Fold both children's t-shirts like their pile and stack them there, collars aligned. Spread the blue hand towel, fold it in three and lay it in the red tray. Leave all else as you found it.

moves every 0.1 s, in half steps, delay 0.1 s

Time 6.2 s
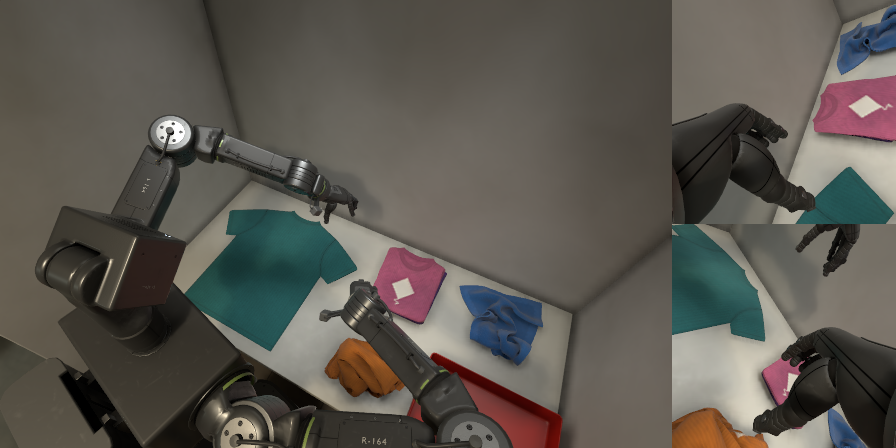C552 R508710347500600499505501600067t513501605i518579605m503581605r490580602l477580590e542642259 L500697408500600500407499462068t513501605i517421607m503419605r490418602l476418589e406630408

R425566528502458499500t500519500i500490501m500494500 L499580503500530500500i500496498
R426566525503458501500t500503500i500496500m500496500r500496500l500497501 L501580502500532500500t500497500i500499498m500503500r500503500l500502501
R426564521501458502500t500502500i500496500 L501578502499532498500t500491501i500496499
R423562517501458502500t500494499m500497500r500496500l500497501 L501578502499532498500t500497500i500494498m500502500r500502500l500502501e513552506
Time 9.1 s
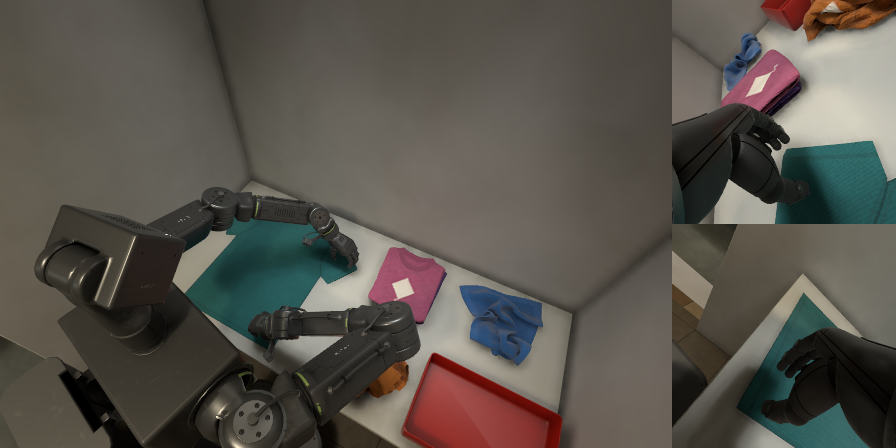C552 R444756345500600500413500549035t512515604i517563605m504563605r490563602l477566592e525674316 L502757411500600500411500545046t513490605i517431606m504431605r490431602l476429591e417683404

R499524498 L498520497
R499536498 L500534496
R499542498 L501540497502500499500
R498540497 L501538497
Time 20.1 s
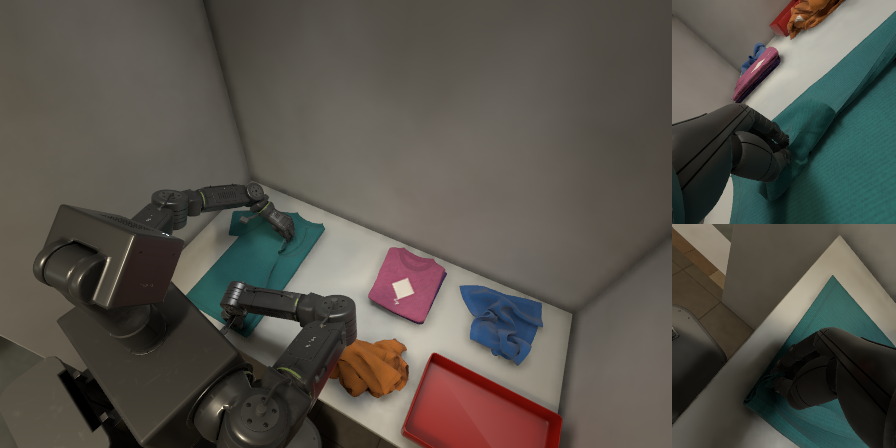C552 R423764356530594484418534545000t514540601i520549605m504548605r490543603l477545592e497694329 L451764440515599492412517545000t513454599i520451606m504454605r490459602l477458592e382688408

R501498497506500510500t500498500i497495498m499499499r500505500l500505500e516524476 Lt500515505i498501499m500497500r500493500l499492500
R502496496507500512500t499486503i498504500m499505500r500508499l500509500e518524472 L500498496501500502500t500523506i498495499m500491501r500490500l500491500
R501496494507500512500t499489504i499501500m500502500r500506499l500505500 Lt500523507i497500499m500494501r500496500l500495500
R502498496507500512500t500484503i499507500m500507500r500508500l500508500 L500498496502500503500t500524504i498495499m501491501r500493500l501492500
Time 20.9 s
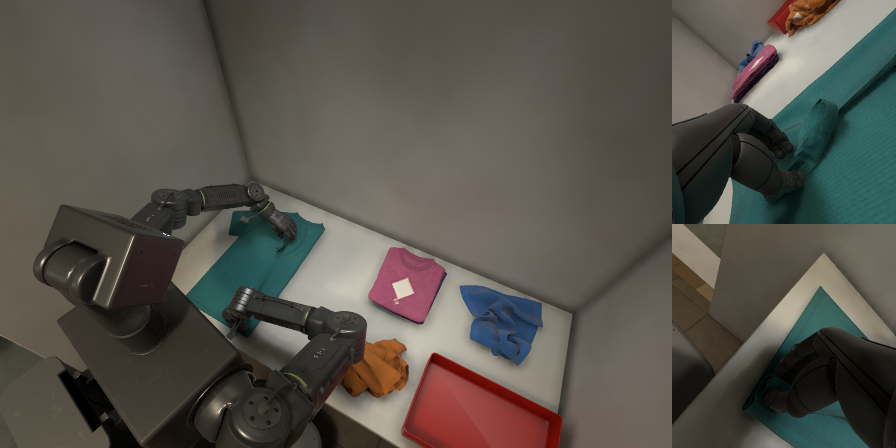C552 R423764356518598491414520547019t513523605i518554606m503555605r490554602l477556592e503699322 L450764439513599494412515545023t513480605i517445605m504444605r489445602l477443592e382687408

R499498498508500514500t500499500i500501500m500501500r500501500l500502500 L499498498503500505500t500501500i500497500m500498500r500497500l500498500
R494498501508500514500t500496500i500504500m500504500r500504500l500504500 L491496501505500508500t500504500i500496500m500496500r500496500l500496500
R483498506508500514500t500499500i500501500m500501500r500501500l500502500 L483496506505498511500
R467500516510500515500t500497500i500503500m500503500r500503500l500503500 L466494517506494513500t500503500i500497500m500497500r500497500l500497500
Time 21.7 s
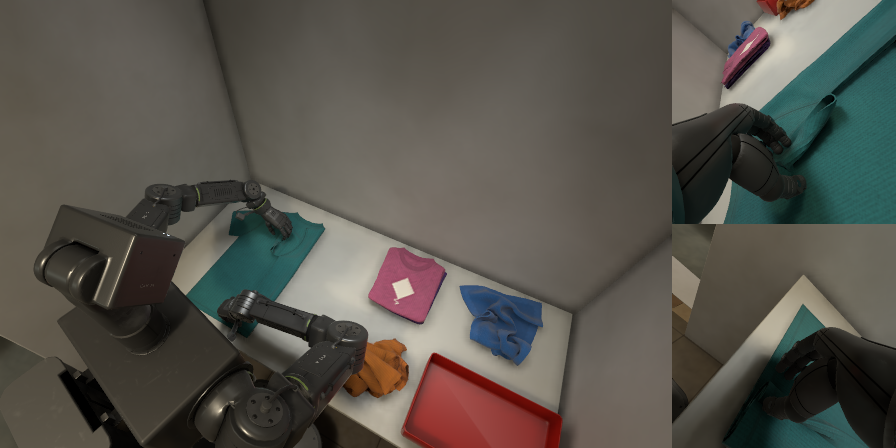C552 R417764360502600499412502548029t512518605i518561606m503560605r490561602l476563592e502704319 L444763443503600499410503543034t513484604i518437605m503437605r489437602l477435592e378684409

R477468519501506502500t500499500i500501500m500501500r500501500l500501500e476520496 L476466510501478502500t500502500e464470503
R484452520501508502500e479522492 L481454507500474500500
R489442521500510500500e481518493 L484446505500470500500i500499500m500499500r500499500l500499500
R496444517500510500500e482520490 L488450503500472500500
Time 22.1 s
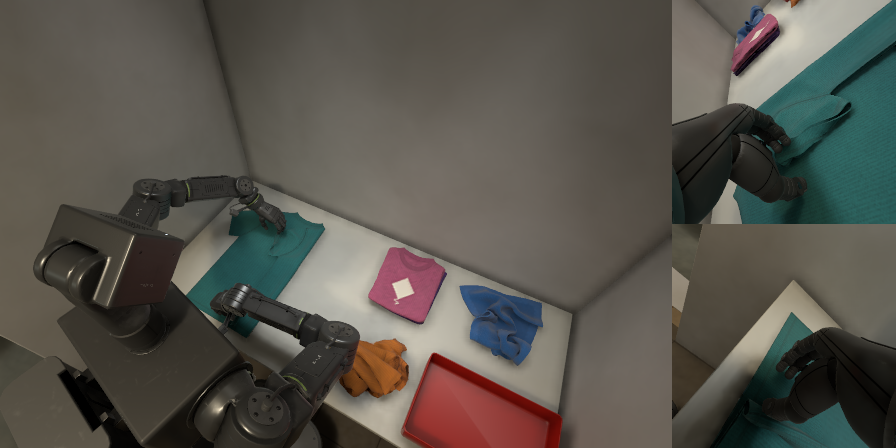C552 R411759364500600500414500551032t512517605i518562606m503562605r490562602l476564592e497706319 L438758446500600500405500531038t512486604i518435605m503435605r489435602l476433592e371679410

R499454513500510500500e484520489 L493458500500476500500
R501470506e489514490 L497472499
L501486497500492500500
hold
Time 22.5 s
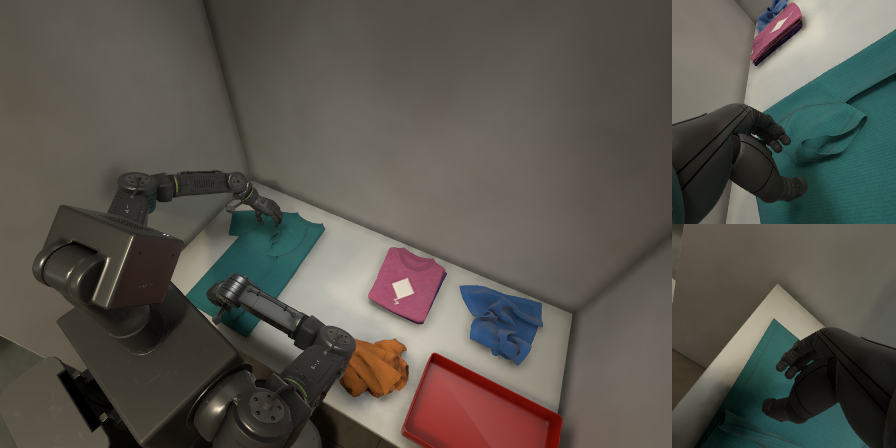C552 R410751367500600500417500555032t512517605i518562606m503562605r490563602l476564592e495710317 L436751447500600500402500518039t512486604i518435605m503434605r489434602l476433592e365674410

hold
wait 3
L500496496
L501496494
hold
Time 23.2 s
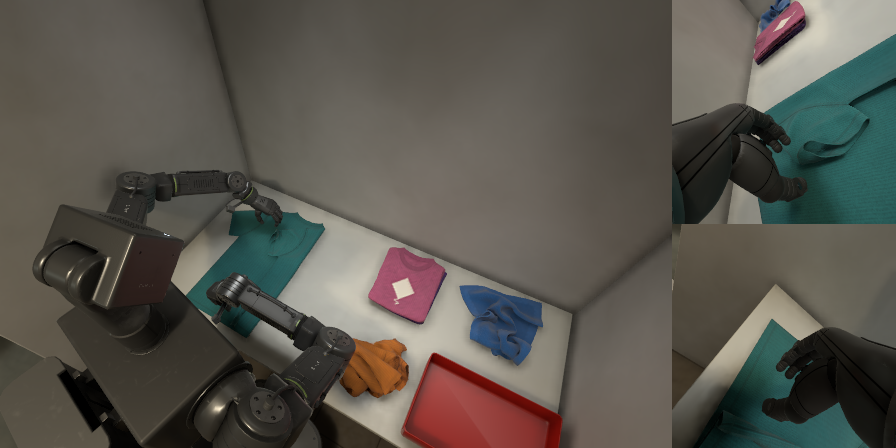C552 R411750367500600500417500556032t512517605i518562606m503562605r490563602l476564592e494710317 L436750447500600500401500516039t512486604i518435605m503434605r489434602l476433592e364673410

L500496496
hold
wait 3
Re495506496 L508498497500494500500
R500500500 L518496498500486500500
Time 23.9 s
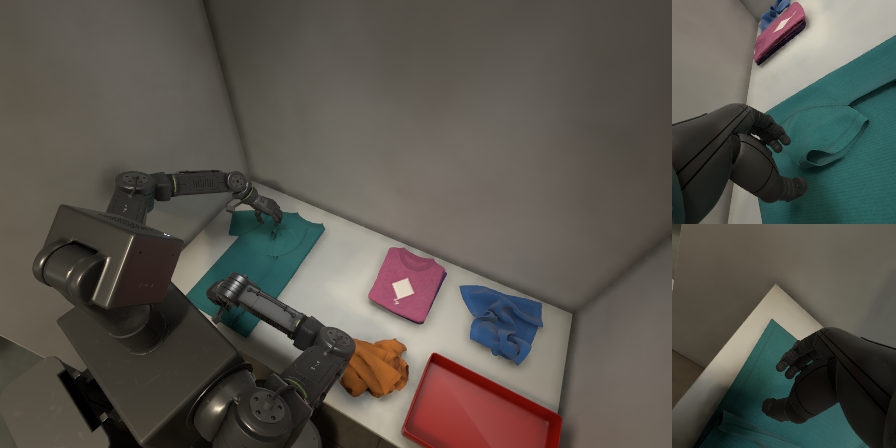C552 R411750367500600500417500556032t512517605i518562606m503562605r490563602l476564592e494710317 L436750447500600500401500516039t512486604i518435605m503434605r489434602l476433592e364673410

R501500502500502500500e489516490 L532492501500474500500
R500500504e486516490 L542490502500466500500
R500500504502504499500 L548490501502460499500
R499500503 L548490501502458499500
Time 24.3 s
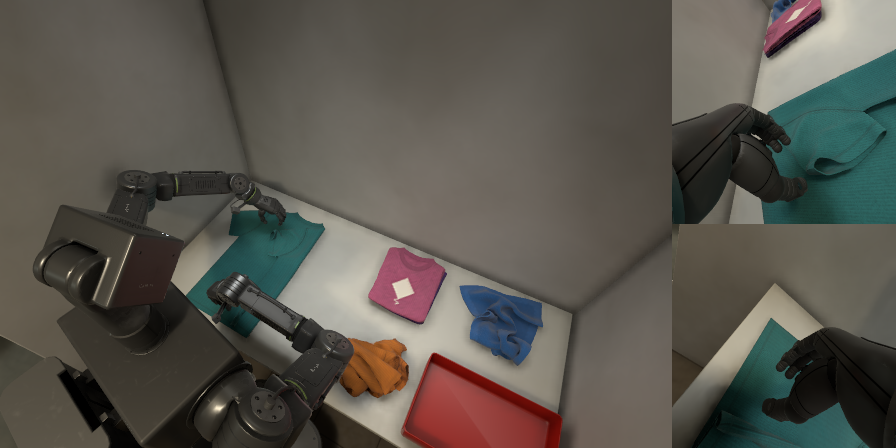C552 R411751368500600500417500556032t512517605i518562606m503562605r490563602l476564592e493712315 L441749447500600500400500503039t512486604i518435605m503434605r489434602l476433592e365672410

R500500504502504499500 L545490500502458499500
R500500504 L542490502500458500500
R499500506500504500500 L534492502500458500500
R499500506r500499500 L529492501500458500500e531472511
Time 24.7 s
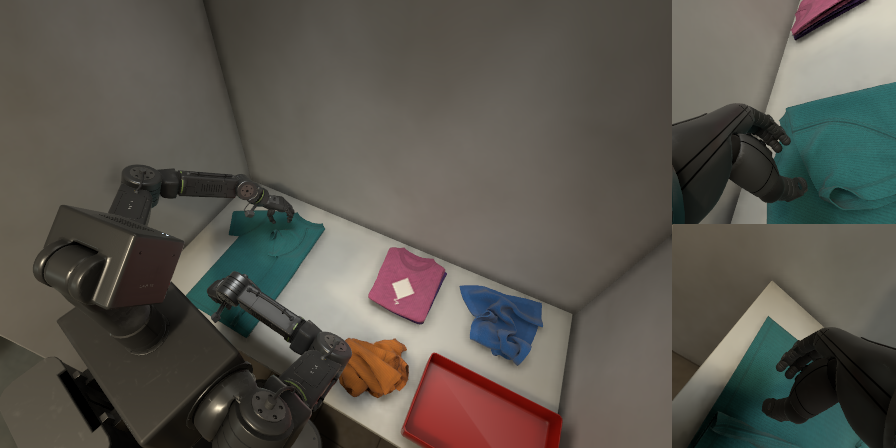C552 R411751369500600500418500558032t512517605i518562606m503562605r490563602l476564592e492713315 L448748448499600500402500478039t512486604i518435605m503434605r489434602l476433592e369669412

R499500506 L519494500500456500500
R500500504500502500500 L515494498500456500500
R500500504501504502500 L509496499500456500500
R500500504t500501500i500499500m500499500l500499500 L507498500502458499500
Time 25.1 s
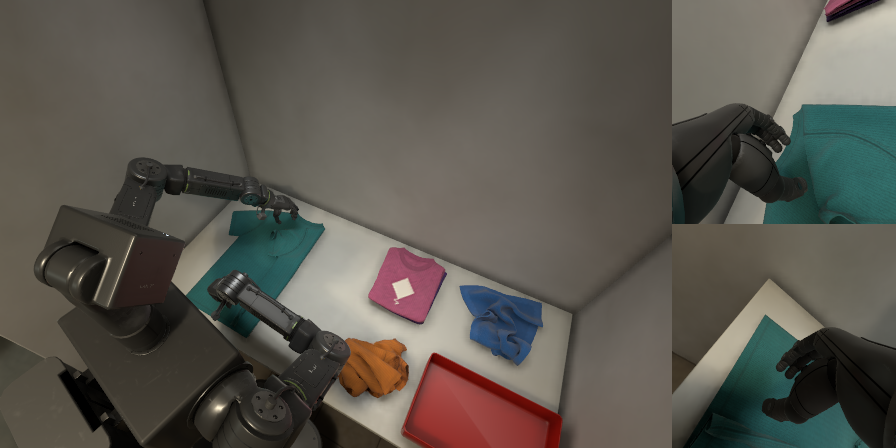C552 R411751370500600500419500559033t512517605i518562606m503562605r490562602l476564592e491713315 L452748449499600500411499455039t512486604i518435605m503434605r489434602l476433592e373665413

R499502506500504500500 L506498501502458499500
R499502506 L507498503502456499500
R500500504500504500500 L508498502502456499500
R500500504 L507498500502456499500
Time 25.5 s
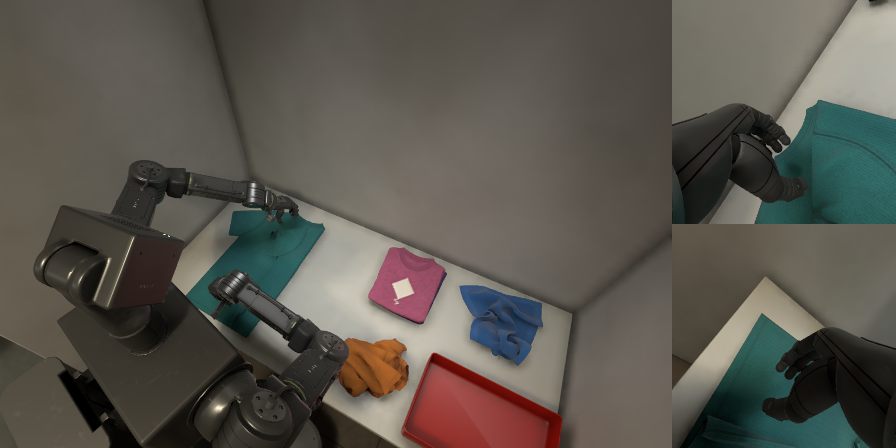C552 R410751372500600500421500561031t512518605i518561606m503561605r490562602l476563592e490713316 L454748449499600500425500434039t512486604i518435605m503434605r489434602l476433592e373667413

R500500504500504500500 L507498500502458499500
R500500504 L504498500500458500500e523506502
R500500504502504499500 L503498501500458500500
R500500504 L504498500500458500500
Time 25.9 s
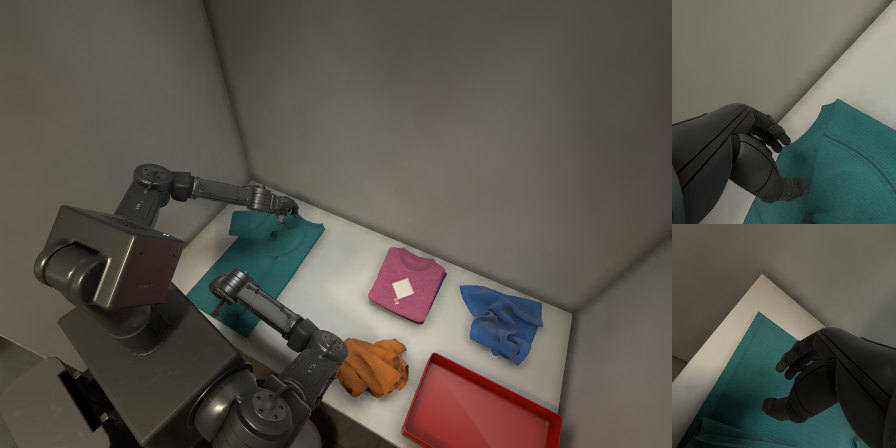C552 R410752373500600500422500562031t512518605i518561606m503561605r490562602l476563592e490713316 L455748450500600500445500417039t513486604i518435605m503434605r489434602l476433592e376670413

R499502506500504500500 L504500500500458500500
R499500506 L504500500500458500500
R499500506500504500500 L504500500500458500500
R500500504i500499500m500499500r500499500 L504500500501458502500
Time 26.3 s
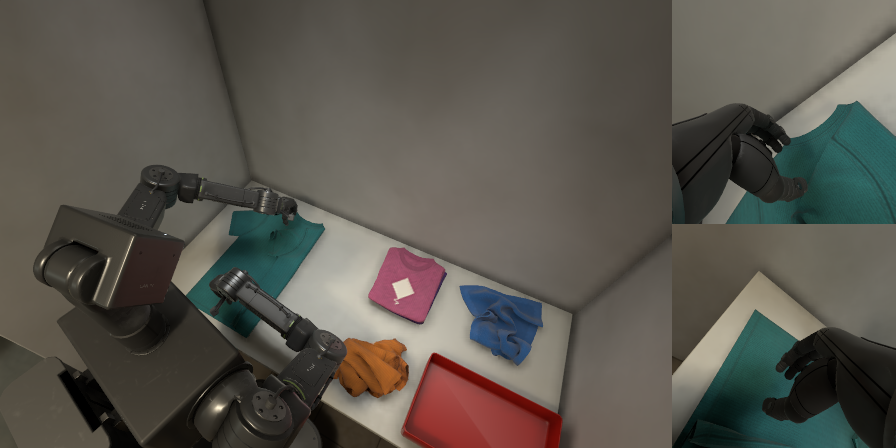C552 R410752374500600500423500564031t512518605i518561606m503561605r490562602l476563592e489713316 L455748450500600500467500406039t513486604i518435605m503434605r489434602l476433592e380672413

R500500504501504502500 L503500498501458502500
R501500506 L503500498501458502500
R500500507500504500500 L502500499500458500500
R500500507t500501500l500499500 L502502499500458500500
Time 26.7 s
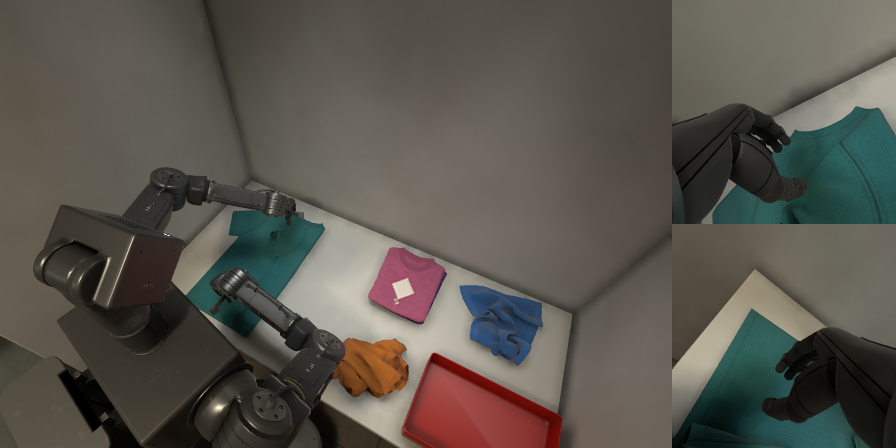C552 R410752376500600500424500565030t512518605i518560606m503560605r490561602l476563592e488713316 L456748451500600500489500401039t513486604i518435605m503434605r489434602l476433592e385674413

R499500506502504499500 L502502499500458500500e541506498
R500500504 L503502498500458500500e544498499
R500500504500504500500 L502502499501458502500e548494498
R501500506500504500500 L502502499501458502500e548488498
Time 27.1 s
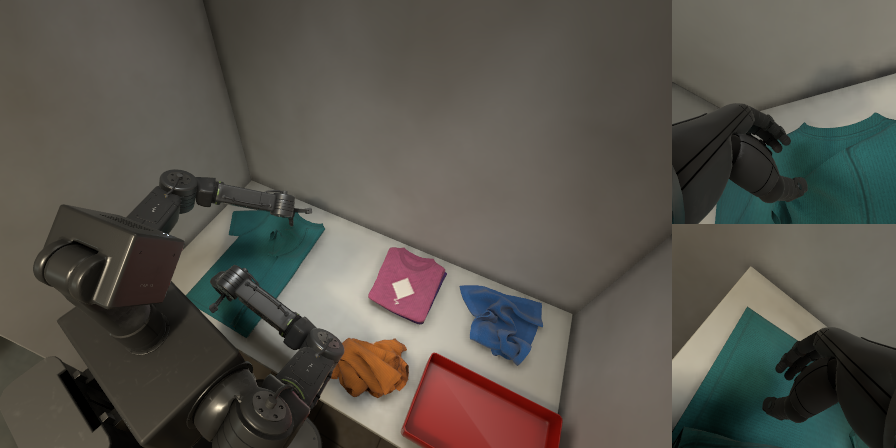C552 R410752377500600500426500567029t512518605i518560606m503560605r490561602l476562592e487713317 L456749451500600499517499401039t513486604i518435605m503434605r489434602l476433592e392675413

R500500507500504500500 L501502497501458502500e550490497
R499502506 L501502497500458500500
R499500503500502500500 L501502497500464500500e541494493
R499500503500502500500 L501502497500472500500e535490495
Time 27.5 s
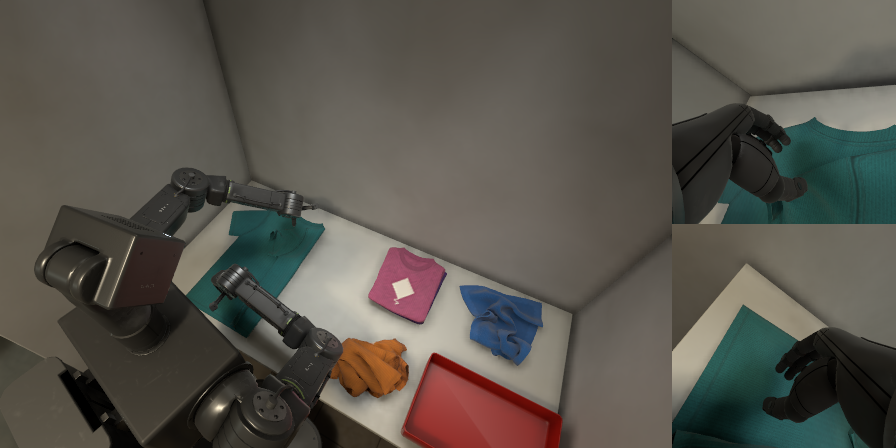C552 R410753379500600500427500568029t512518605i518560606m503560605r490561602l476562592e486713317 L456750451500600500539500408039t513486604i518435605m503434605r489434602l476433592e399673412

hold
L501498497
hold
hold
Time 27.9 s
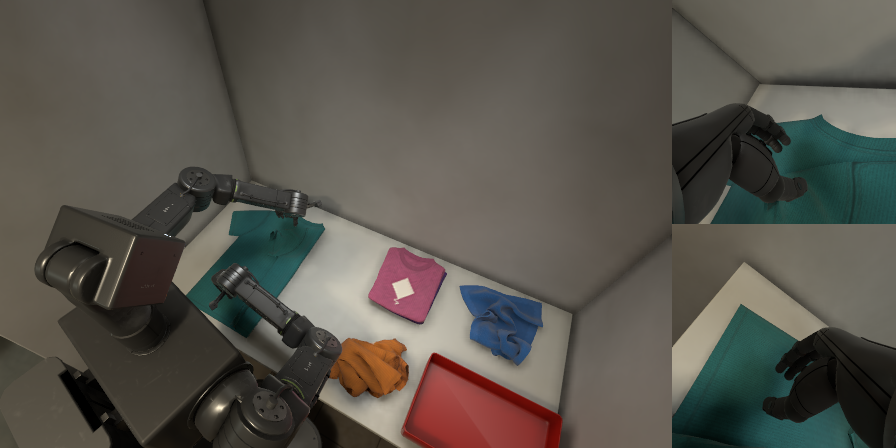C552 R410753379500600500428500569029t512518605i518560606m503560605r490561602l476562592e486713318 L457750451500600499552500415039t513486604i518435605m503434605r489434602l476433592e403672412

B500500501
B501502510
B502504527
B503507545
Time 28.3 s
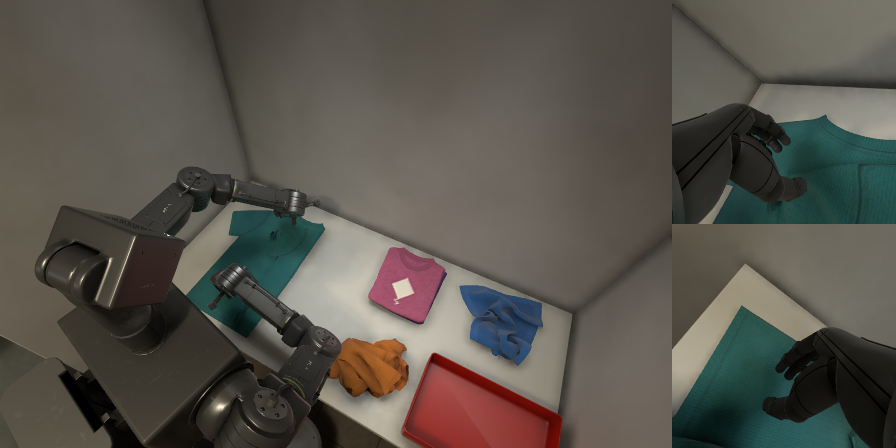C552 R409753380500600500426500568029t512518605i518560606m503560605r490561602l476562592e486713318 L454750452500600500554500416039t513486604i518435605m503434605r489434602l476433592e402672412

B503508556
B503509560
B503508555
B503507544
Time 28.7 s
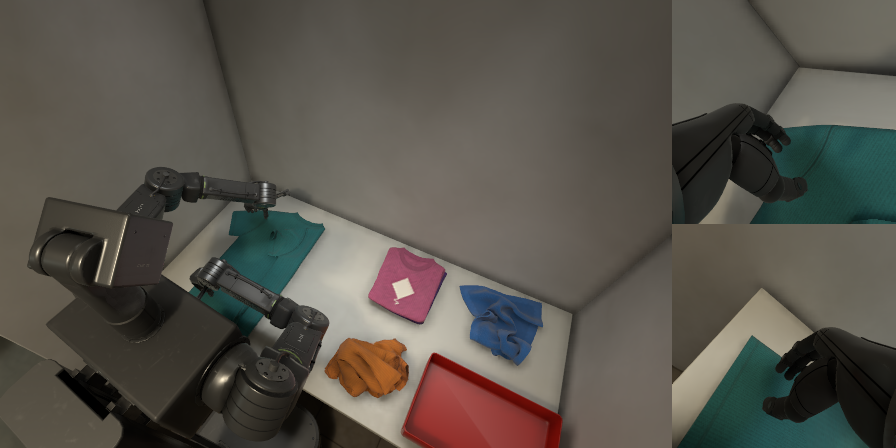C552 R392753381500600500416500555029t512518605i518560606m503560605r490561602l476562592e479713332 L424750460500600499567499426039t512486604i518435605m503434605r489434602l476433592e382672412

B502504526
hold
hold
hold
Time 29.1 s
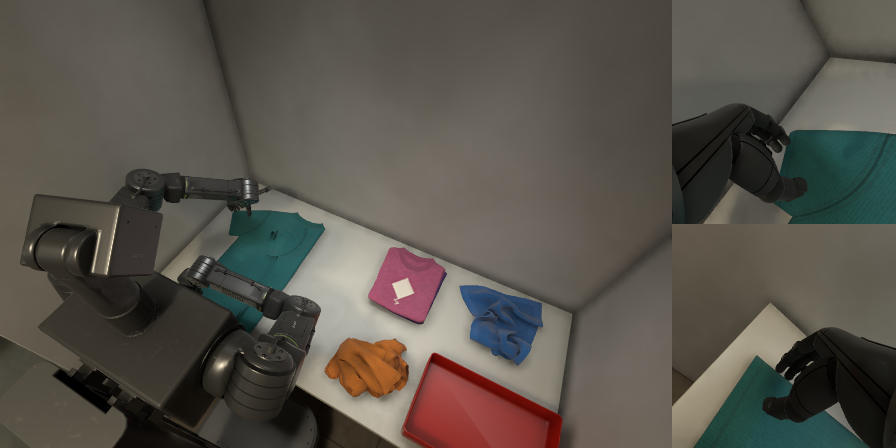C552 R385753380500600500413500549029t512518605i518560606m503560605r490561602l476562592e474713339 L412750462500600499572499430039t513486604i518435605m503434605r489434602l476433592e371672410

hold
hold
hold
hold
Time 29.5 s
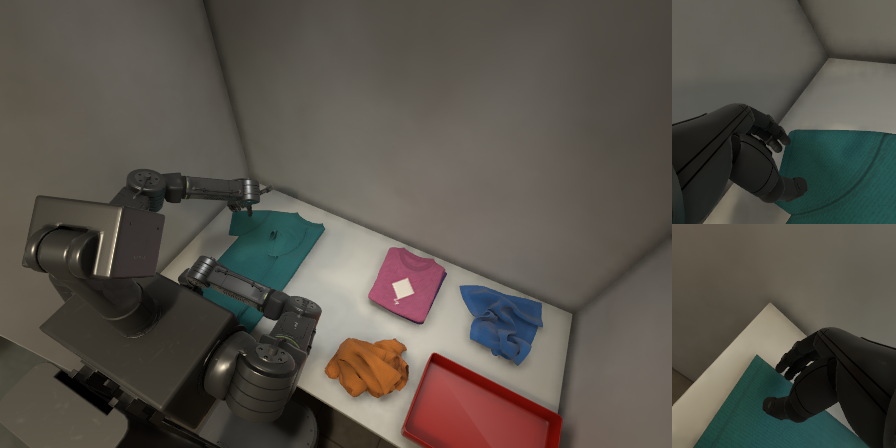C552 R386753380500600500413500549029t512518605i518560606m503560605r490561602l476562592e474713339 L413750461500600499571500430039t513486604i518435605m503434605r489434602l476433592e371672410

hold
hold
Re505488511
Re510476524
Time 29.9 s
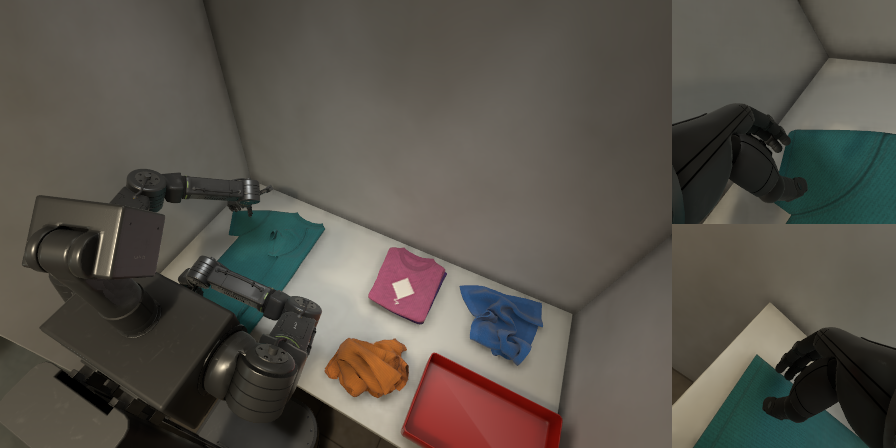C552 R386753380500600500413500549029t512518605i518560606m503560605r490561602l476562592e474713339 L413750461500600499571500430039t513486604i518435605m503434605r489434602l476433592e371672410

R499500498e512468530 L497500499
R492504498e498482520 L488508503500498500500e503500501
R481510500e480500503 L476518510500496500500e506496501
R468520499e462516488 L461530517503492501500e508496502
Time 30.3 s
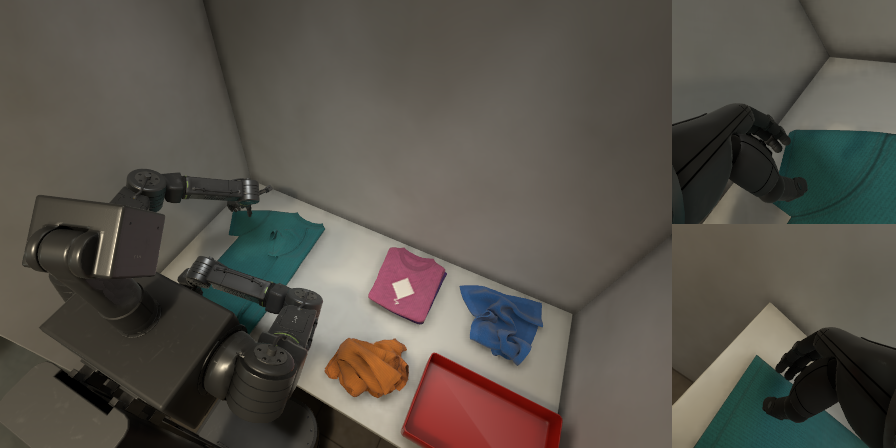C552 R385753380500600500413500549029t512518605i518560606m503560605r490561602l476562592e476709343 L412751462500600499572499430039t513486604i518435605m503434605r489434602l476433592e371672410

R461528498501498502500e455518485 L453538520503492501500e509504499
R467532500 L455542519
R474534500 L466542514500496500500
R485536498e479498501 L479540508
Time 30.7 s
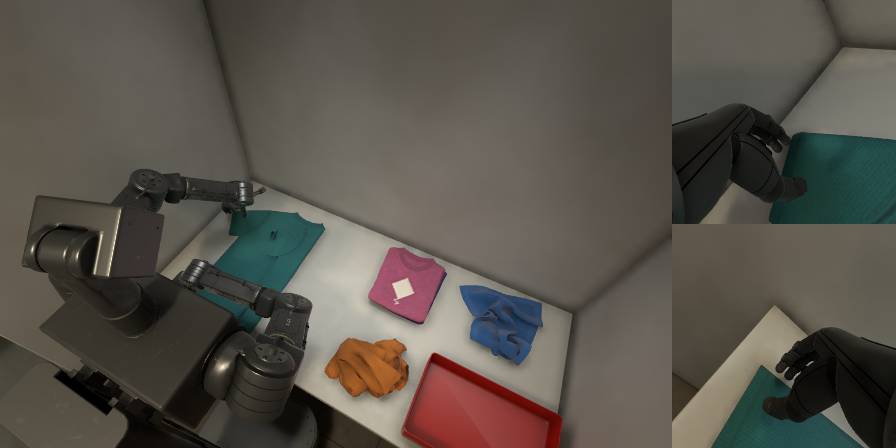C552 R380758381500600500413500549029t512518605i518560606m503560605r490561602l476562592e469712341 L405757465500600500574500433039t513486604i518435605m503434605r489434602l476433592e372672410

R491534496e487490510 L490536504500498500500
R496532498e494486513 L496532500
R499526498e496488512 L499526498
R499518498e497490511 L501518497
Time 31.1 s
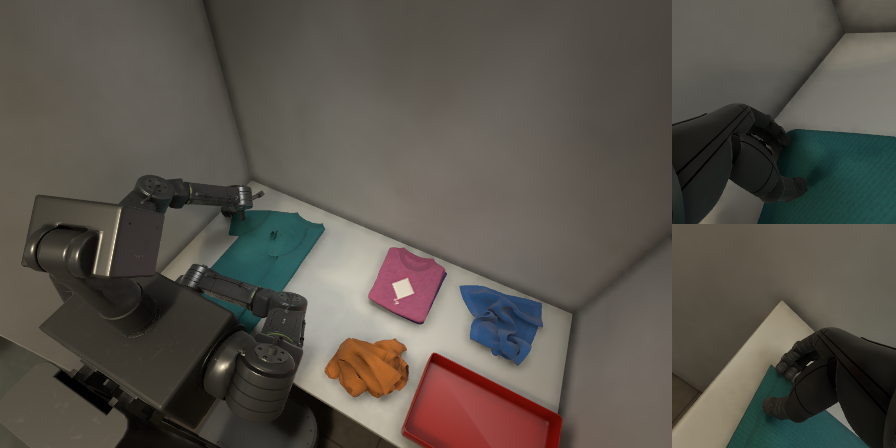C552 R377765381500600500413500549029t512518605i518560606m503560605r490561602l476562592e466711341 L402765467500600499575500434039t513486604i518435605m503434605r489434602l476433592e374677409

R501510497e499490510 L501510497
R501506497e500492507
hold
R502504499
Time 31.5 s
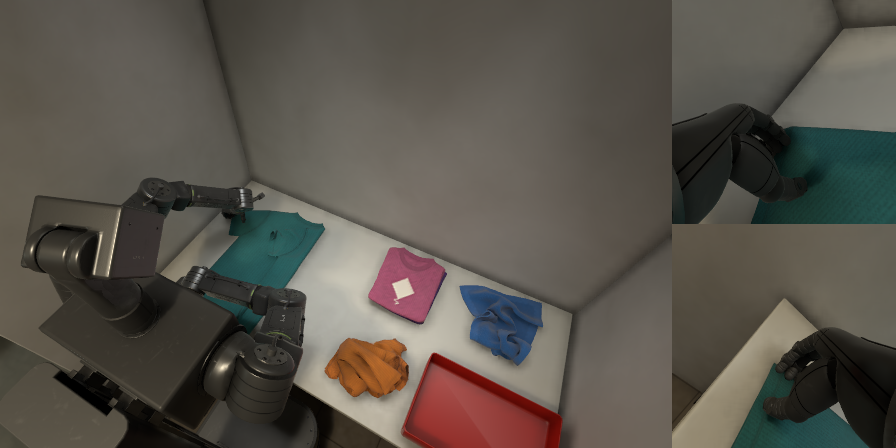C552 R377766381500600500413499549029t512518605i518560606m503560605r490561602l476562592e466709343 L402766467500600500575500434039t513486604i518435605m503434605r489434602l476433592e375678409

hold
Lt500501500
Rt501501500
R503504498t501502500i500499500m500499500r500499500l501499500 L502502496t500497500i500501500m500501500r500504500l500504500
R507504496e502510492 L505502492t501492499i500504500m500502500r500506500l500505500
R508504495t501504500i500498500r500495500l500495500e504514488 L506502491t501484497i500508499m500504499
R508504495t501511498i500494499m500497500r500493500l500494500e504518483 L508500490t502476494i499513498m500507499l501503500
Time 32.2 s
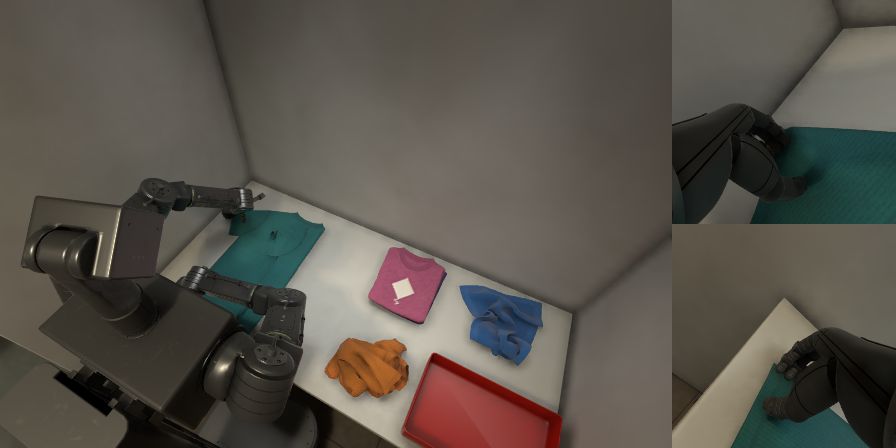C552 R377766381500600500413500549028t512519605i518559605m503559605r490560602l477562592e466709343 L403766467500600500575500434036t513484604i518436605m503435605r489437602l476436592e375679409

R507504493t502518495i500490498m500495499l500494500e504518483 L508500490t503472490i499516496m500509498r500503500l501503500
R507504493t502523492i499487496m500493498r500496500l500496500e502516485 L508500490t502482494m500508499r500504500l500505500
R507502493t502519492i499489496m500493498r500497500l500497500e502516485 L506498491t500493498i500506499m500506500r500506500l500506500
R507500493t501510496i500493498r500497500l500497500e501514483 L506498491t500501502i500504500r500506500l500506500
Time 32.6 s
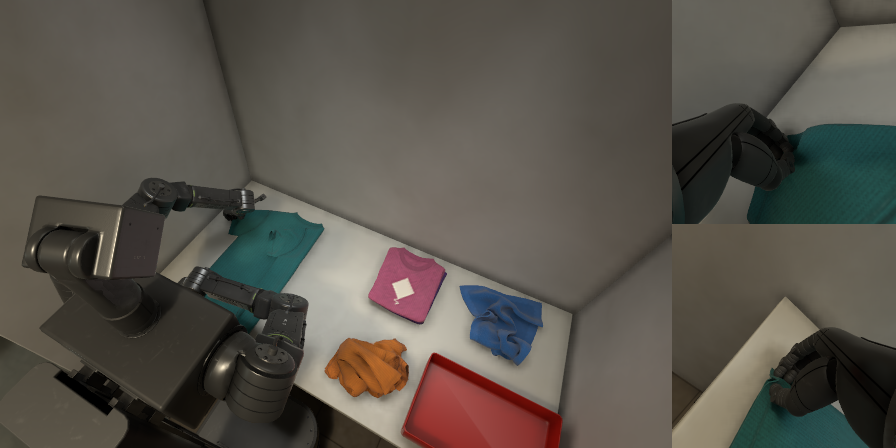C552 R378766380500600500413500549009t514532602i518552604m503555604r490554602l477555592e467712340 L404767466500600500575500434001t515460598i517449603m503443603r489441602l477439592e375679409

R508500495r500497500l500497500e501514483 L508498490m500502501r500506500l500505500
R508500495t501507498r500497500l500497500e501514483 L508498490t499504502i500503500l500504500
R508500495t501510496i499491497m500497499r500497500l500497500e501512487 L508498490i500503500m500501501r500504500l500504500
R507502493t501508497i499491498m500497500 L507498493t499503501i500501500
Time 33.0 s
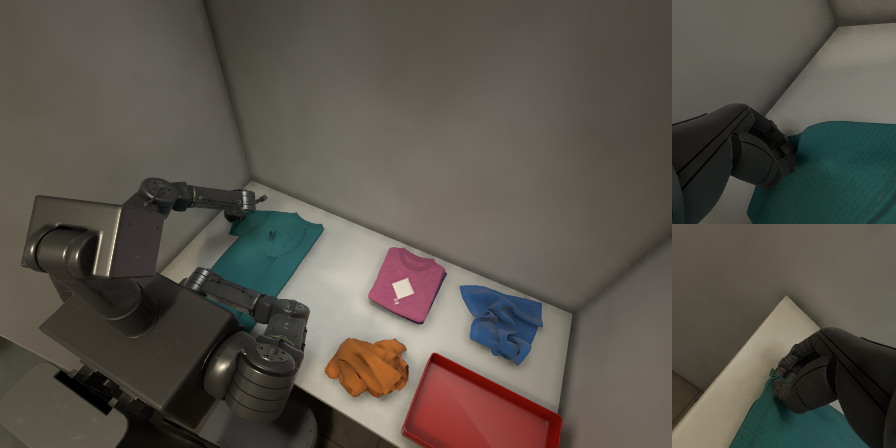C552 R379767380500600500413499549000t514538600i518550604m503551603r490550602l477551592e467714338 L405767464500600500575500434000t514462600i517450604m503448604r489449602l477447592e376678409

R507502493t502512494i499488496m500496499r500498500 L509500492t500496499i500504499m500502500l500502500
R508502495m501496499l500498500 L509500492t501493498i500505499m500503499r500501500
R508502495t502517492i500486495m501495499r500498500 L508500490t502485493i500509497m500505498r500501500l500501500
R508502495 L508500490t502482491i500512495m500506498r500502500l500502500
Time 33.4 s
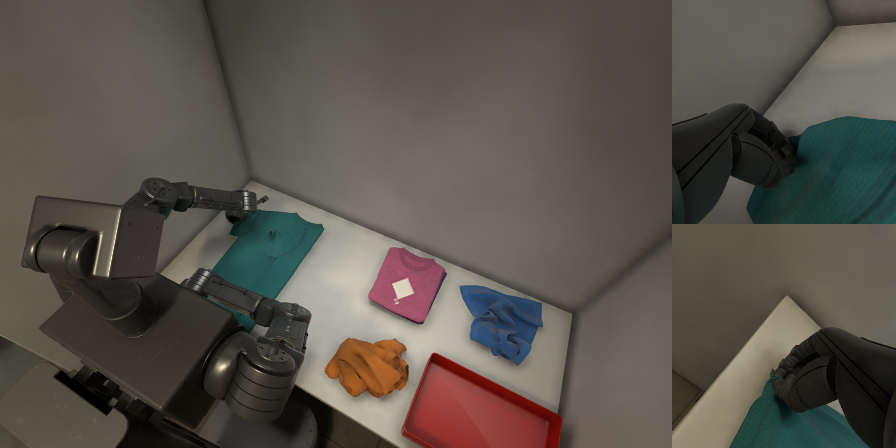C552 R380766379499600500413499549000t513538601i517550604m503549603r490547602l477549592e468716336 L406767463500600500575500434000t514462601i517452604m503450604r489452602l477450592e376679409

Rt502516492l500499500 Lt502486493i500511496
Rt502514493m500494498r500498500l500498500 L504498495t502491496i500510497r500502500l500502500
Rt501512495i498488496m500495499 Lt502493497i499509497m500503500r500502500l500502500
R503502498t503520488i498483493m500493497 Lt502490495i499510496m500504499r500502500l500502500
